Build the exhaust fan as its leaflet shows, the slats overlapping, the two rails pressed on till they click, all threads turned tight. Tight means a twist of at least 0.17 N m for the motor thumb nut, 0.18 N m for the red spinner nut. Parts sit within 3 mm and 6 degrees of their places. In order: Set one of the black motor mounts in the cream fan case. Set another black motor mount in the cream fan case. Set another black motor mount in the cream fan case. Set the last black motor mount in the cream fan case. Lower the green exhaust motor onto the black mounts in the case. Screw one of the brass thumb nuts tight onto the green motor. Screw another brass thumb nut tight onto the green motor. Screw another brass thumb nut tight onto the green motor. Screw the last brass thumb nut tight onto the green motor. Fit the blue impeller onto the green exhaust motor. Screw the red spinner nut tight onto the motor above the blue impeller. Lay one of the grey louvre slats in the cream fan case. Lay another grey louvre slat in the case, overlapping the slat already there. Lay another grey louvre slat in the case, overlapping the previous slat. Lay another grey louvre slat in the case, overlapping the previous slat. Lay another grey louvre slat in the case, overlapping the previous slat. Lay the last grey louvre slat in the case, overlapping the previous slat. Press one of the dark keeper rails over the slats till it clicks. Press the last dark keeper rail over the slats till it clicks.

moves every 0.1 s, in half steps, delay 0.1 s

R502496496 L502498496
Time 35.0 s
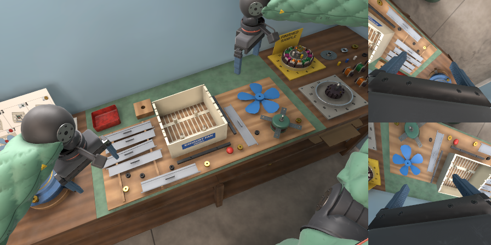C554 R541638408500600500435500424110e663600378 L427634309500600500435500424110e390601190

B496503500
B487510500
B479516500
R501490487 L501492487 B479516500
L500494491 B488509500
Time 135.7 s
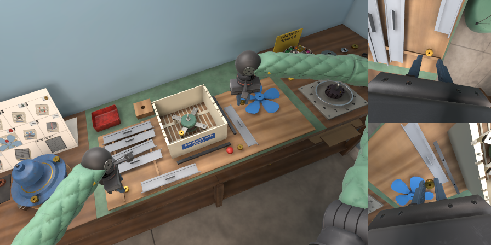C554 R539689406501600500400501491023e662648387 L416703325500600500534500406037e383628203

R382462516502432501500e380400535
R385462515502432501500
R385468515500432500500
R387474516501434503500
R402496512501444503500e390454513
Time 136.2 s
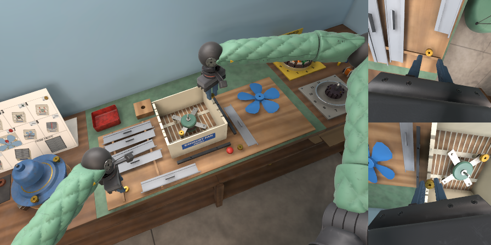C554 R507680411501600500426501432023e632624396 L416703325500600500534500406037e383628203

R427522510502458501500e410470509
R460550506502474501500
R487568500e464504507
R500558500e475492502
R503536499e478492501
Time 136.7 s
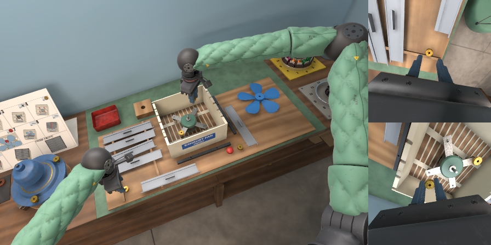C554 R490689414500600501453501412023e615617398 L416703325500600500534500406037e383628203

R502522496500500500500
R500518496
R499512497
R501506498
R502500496
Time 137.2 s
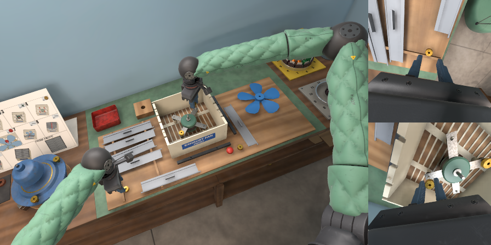C554 R490697414500600500453500412023e613617398 L416703324500600500534500406037e383628203

R502498496
hold
hold
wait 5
R501498498
R505500498
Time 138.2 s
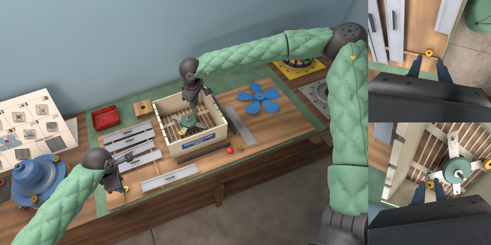C554 R490698414500600500453500412023e614617398 L416703325500600500534500406037e383628203

R505502498
R503504497
R501504498
R501504498
R499506497
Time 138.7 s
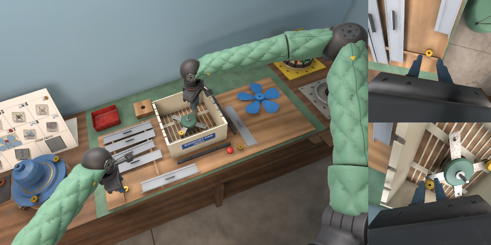C554 R491700415500600500453500412023e614618398 L416703325500600500534500406037e383628203

R500506496
R502506496
R501506498
R501506498
R499506497
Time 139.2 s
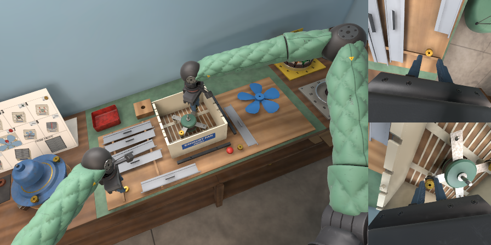C554 R491702414500600500453500412023e614618398 L416703325500600500534500406037e383628203

R501506498
R501496498
hold
hold
hold
hold
